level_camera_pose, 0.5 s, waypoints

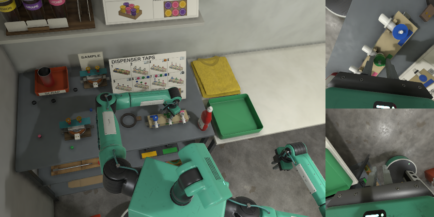R 726 1285 474, -1 100 0, 2 0 -100, 17. L 177 1380 807, 0 100 -1, -62 0 79, 33. Base. Camera 1453, 8 85 52, 100 -10 0
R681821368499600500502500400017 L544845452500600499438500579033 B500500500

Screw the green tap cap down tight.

R681821368500600500502500400017 L544845452499600499429500570048
